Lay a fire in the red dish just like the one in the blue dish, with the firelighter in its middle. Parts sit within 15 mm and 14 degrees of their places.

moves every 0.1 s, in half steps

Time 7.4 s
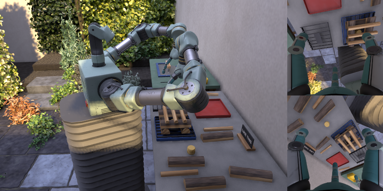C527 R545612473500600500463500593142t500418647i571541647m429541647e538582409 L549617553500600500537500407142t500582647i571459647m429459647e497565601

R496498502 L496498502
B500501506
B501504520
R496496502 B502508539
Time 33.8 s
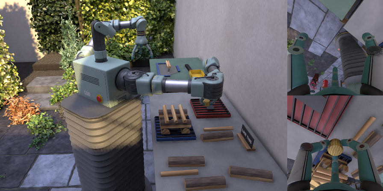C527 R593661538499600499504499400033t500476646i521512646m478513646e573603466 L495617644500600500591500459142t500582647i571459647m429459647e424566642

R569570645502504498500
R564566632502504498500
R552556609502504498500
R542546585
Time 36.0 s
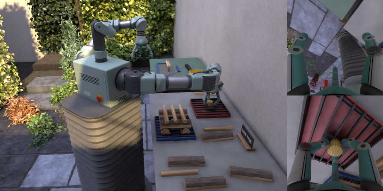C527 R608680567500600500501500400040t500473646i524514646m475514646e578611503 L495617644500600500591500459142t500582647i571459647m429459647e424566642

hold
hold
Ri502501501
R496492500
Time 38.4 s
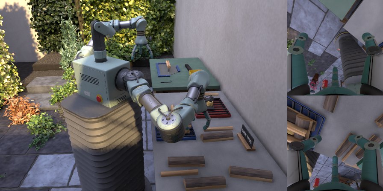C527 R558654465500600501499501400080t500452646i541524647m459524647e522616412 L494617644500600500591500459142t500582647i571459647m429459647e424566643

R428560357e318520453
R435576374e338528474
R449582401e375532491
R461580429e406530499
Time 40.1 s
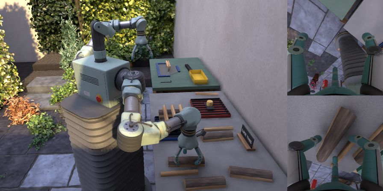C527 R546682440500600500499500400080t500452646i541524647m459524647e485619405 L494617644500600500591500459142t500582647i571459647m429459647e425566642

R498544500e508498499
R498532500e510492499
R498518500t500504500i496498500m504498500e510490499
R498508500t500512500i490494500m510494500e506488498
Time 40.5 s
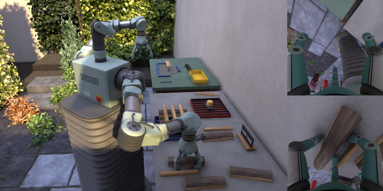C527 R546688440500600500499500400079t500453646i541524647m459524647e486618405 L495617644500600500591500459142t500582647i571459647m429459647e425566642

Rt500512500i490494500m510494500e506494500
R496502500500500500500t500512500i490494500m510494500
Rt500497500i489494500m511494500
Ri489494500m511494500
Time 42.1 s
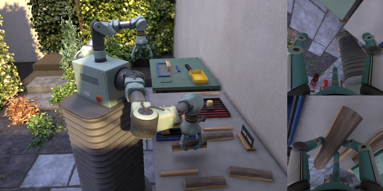C527 R552669454500600500516500401046t500461647i521517645m479517645e498605405 L494617644500600500591500459142t500582647i571459647m429459647e425566643

R559378656500442500500e686458553
R562386662500440500500e698472574
R562392666500440500500e701484596
R562416666502440500500
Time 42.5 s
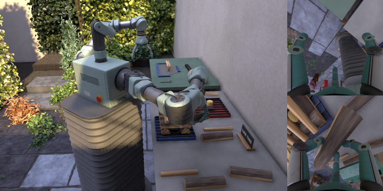C527 R561653477501600499545499410046t500461647i521517645m479517645e530599415 L495617644500600500591500459142t500582647i571459647m429459647e425566642

R560442666502440502500
R560468666502440502500
R562486666500440500500
R562496666502440500500
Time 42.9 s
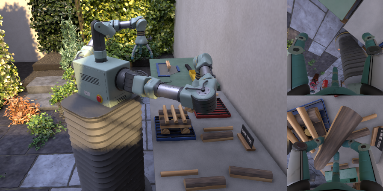C527 R574646508500600499575500434046t500461647i521517645m480517645e558602438 L495617644500600500591500459142t500582647i571459647m429459647e424566643

R562502666502440500500e607548671
R562516666502440500500e584534668
R562534664500440498500e564526664
R560558660500440498500
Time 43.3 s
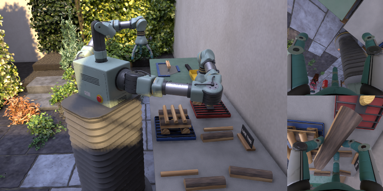C527 R584650536499600500593501464046t500461647i521517645m480517645e573609466 L495617644500600500591500459142t500582647i571459647m429459647e424566643

R557574652500444498500
R554586638502448498500
R547590619502456498500
R537588590502466498500
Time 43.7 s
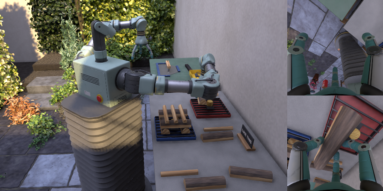C527 R593664559499600499600501492046t500461647i521517645m480517645e578615489 L495617644500600500591500459142t500582647i571459647m429459647e424566643

R525584564502476498500
R515572535502486498500
R505558518502492498500
R500538504
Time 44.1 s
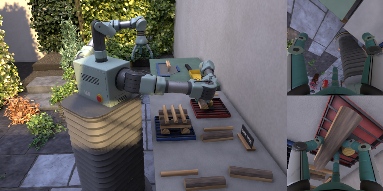C527 R596676566500600500600500501046t500461647i521517645m480517645e577621498 L495617644500600500591500459142t500582647i571459647m429459647e424566643

R498522500
hold
L496498500
hold
hold
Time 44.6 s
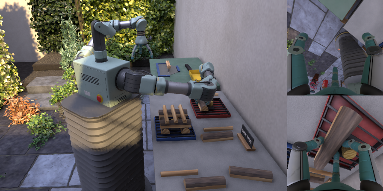C527 R596678566500600500600500501046t500461647i521517645m480517645e577622498 L494617644500600500591500459142t500582647i571459647m429459647e424566643

hold
hold
R496496498
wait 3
R498500498
R498504496e496516506
R498510496e496518506
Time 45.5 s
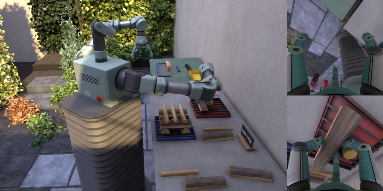C527 R596679566500600500600500501046t500461647i521517645m480517645e577623497 L495617644500600500591500459142t500582647i571459647m429459647e424566643

R498512496e496518506
R498510498e499508508
R498506498t500513497i495493497m505493497
Rt500509498i500496499m500496499
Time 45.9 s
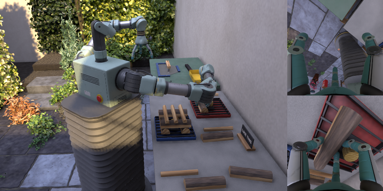C527 R596681565500600500600500501046t500461647i521517644m480517645e576625497 L495617644500600500591500459142t500582647i571459647m429459647e424566643

Rt500501499i510502501m490502501
Rt500496500i516506502m483506502
R498500500t500495500i518506502m482506502
Rt500495500i516504501m484504501
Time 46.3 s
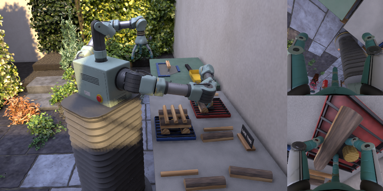C527 R596681565500600500600500501064t500457646i532521646m467521646e576625497 L494617644500600500591500459142t500582647i571459647m429459647e424566643

Rt500497500m489503501
Rt500499500i508502500m492502500
R498498498i505502501m494502501
R498486498
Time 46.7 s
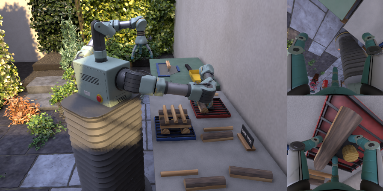C527 R596681566500600500600500501077t500455646i541523646m459523646e576625497 L494617644500600500591500459142t500582647i571459647m429459647e424566643

R498472494500502500500t500497500i506503500m494503500
R500446476500508500500i503502500m498501500
R500426450500516500500i499500500m502500500
R506414411500530500500i496499500m504499500
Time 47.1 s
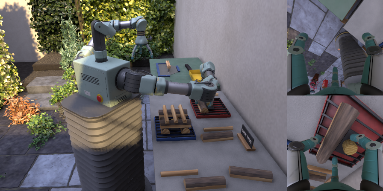C527 R597675562500600500600500497085t500452646i546525647m455525647e577621494 L495617644500600500591500459142t500582647i571459647m429459647e424566643

R509418377500542500500
R513436349500552500500
R514458335500558500500
R516480328500560500500
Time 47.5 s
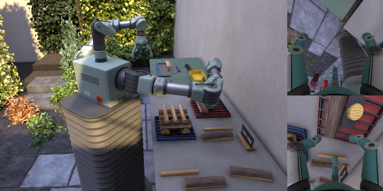C527 R599664540501600500596499471081t500452646i542524647m458524647e575615474 L494617644500600500591500459142t500582647i571459647m429459647e424566643

R516490328500560500500
R516494326500560500500
R516496326498560500500
R516496326500560500500
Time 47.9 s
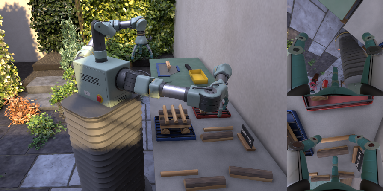C527 R603663511501600500580500440081t500452646i542524647m458524647e566609450 L495617644500600500591500459142t500582647i571459647m429459647e424566643

R516496326500560500500
R516496326500560500500
R516496326500560500500
R516496326500560500500
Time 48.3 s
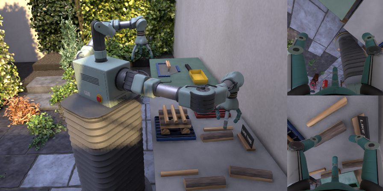C527 R606663483500600500555500416081t500452646i542524647m458524647e554600434 L494617644500600500591500459142t500582647i571459647m429459647e424566643

R516496326500560500500
R516496326498560500500e449480458
R516496328498560500500
R516496330500560500500
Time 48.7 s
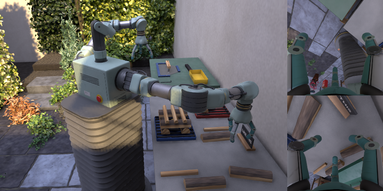C527 R609663454500600500523500403081t500452646i542524647m458524647e544595425 L494617644500600500591500459142t500582647i571459647m429459647e424566643

R514498337500558500500
R511508351500552498500
R511522371498544498500
R509540399498534498500
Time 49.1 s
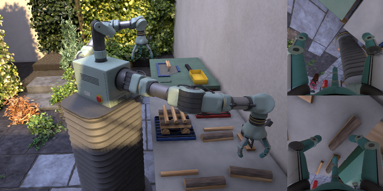C527 R612664428500600501491501400081t500452646i542524647m458524647e542595423 L494617644500600500591500459142t500582647i571459647m429459647e424566643

R507552427498524500500
R503554456498516500500e515536509
R500548476e511532507
R497534490e508520505
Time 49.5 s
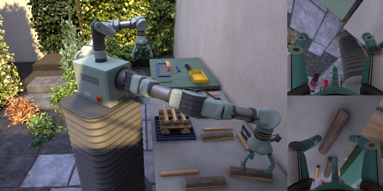C527 R613673418500600500480500402081t500452646i542524647m458524647e544600424 L495617644500600500591500459142t500582647i571459647m429459647e424566643

R496520498
hold
hold
R498498500
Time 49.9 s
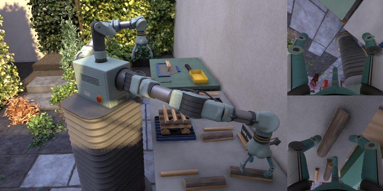C527 R613676418500600500479500402081t500452646i542524647m458524647e544600425 L494617644500600500591500459142t500582647i571459647m429459647e424566643

hold
hold
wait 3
R496496502
hold
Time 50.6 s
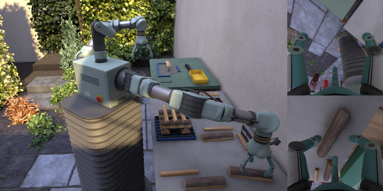C527 R613676418500600500480500402081t500452646i542524647m458524647e545600425 L494617644500600500591500459142t500582647i571459647m429459647e424566642

hold
hold
R496506500
R492518503
R490536507
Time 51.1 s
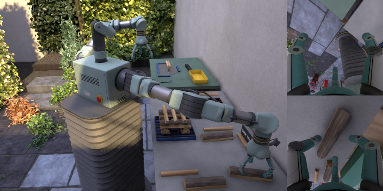C527 R613678418500600499479500402081t500452646i542524647m458524647e545601425 L494617644500600500591500459142t500582647i571459647m429459647e424566643

R491546509
R492548507
R494544504
R496532500
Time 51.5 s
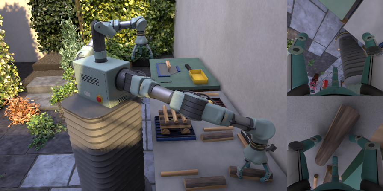C527 R612687419500600499479499402081t500452646i542524647m458524647e545603425 L495617644500600500591500459142t500582647i571459647m429459647e424566643

R496520500t500504500i496498500m504498500
Rt500512500i490494500m510494500
Ri490494500m510494500
Rt500512500i490494500m511494500
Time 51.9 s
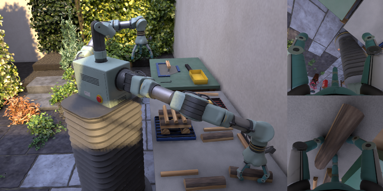C527 R612689419500600500480500402065t500460647i535520647m464520647e546604426 L494617644500600500591500459142t500582647i571459647m429459647e424566643

Rt500498500i489494500m511494500
Ri501500500m511493500
Rt500503499i499498499m505496499
R498498500t500511498i497497498m501497498
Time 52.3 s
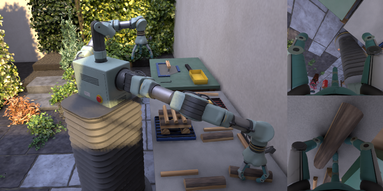C527 R612688419500600499479499402057t500458647i531518647m473517647e546604426 L494617644500600500591500459142t500582647i571459647m429459647e424566642

Rt500514497i489493496m507494496
Rt500515497i486491496m511492495
R498494500
R496484500t500514497i493491497
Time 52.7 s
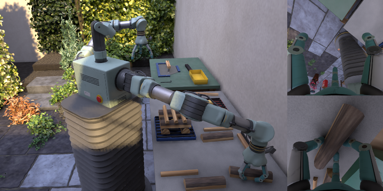C527 R612688419500600500479500402048t500461647i523518645m478517645e546604426 L494617644500600500591500459142t500582647i571459647m429459647e424566642

R496468504502502500500i496491498m505491498
R498442522502506500500i494492497m505492498
R499418548500514500500e485480491
R500398588500524500500
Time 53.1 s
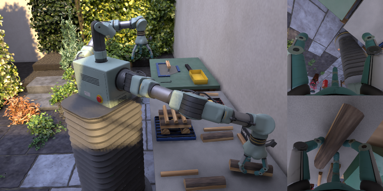C527 R612680424500600500475500403048t500461647i522518645m478518645e544601425 L495617644500600500591500459142t500582647i571459647m429459647e424566643

R503388622500532498500
R505392650500538500500
R504404664500542500500
R504430672500546500500
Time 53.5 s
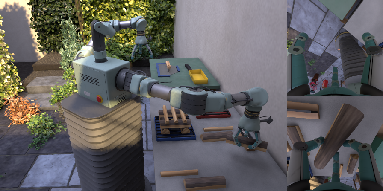C527 R613663448500600500455500411047t500461647i522518645m478518645e545597426 L494617644500600500591500459142t500582647i571459647m429459647e424566643

R504454674500548500500
R504476674500548500500
R504488672502546500500
R504496672502546500500
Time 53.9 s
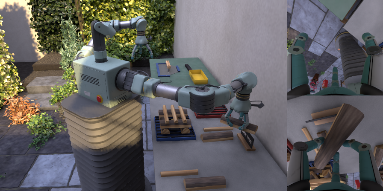C527 R614659477500600500433500426047t500461647i522518645m478518645e555600435 L495617644500600500591500459142t500582647i571459647m429459647e424566643

R504496672502546500500
R502496674500546500500e578554611
R502496674500546500500e573546623
R504496674500546498500
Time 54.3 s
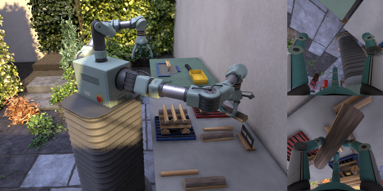C527 R615659506499600500416499446047t500461647i522518645m478518645e567609451 L495617644500600500591500459142t500582647i571459647m429459647e424566643

R504496674500546498500
R504494674502546498500
R502496672502546500500
R502502668502544500500e531502656
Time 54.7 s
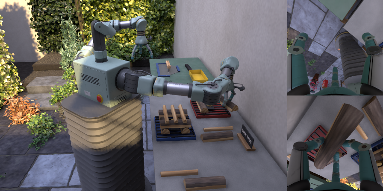C527 R616659531500600500406500467047t500461647i522518645m478518645e576614475 L495617644500600500591500459142t500582647i571459647m429459647e424566643

R502512662500542500500e519496655
R502530646500538498500
R503548626500534498500
R501564596500526498500e494524607
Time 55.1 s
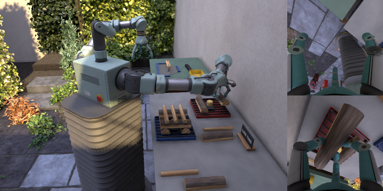C527 R617665559500600500400500492047t500461647i522518645m478518645e578614498 L494617644500600500591500459142t500582647i571459647m429459647e424566643

R501568570500520498500e490528585
R499560540
R497548520502506498500
R496532506
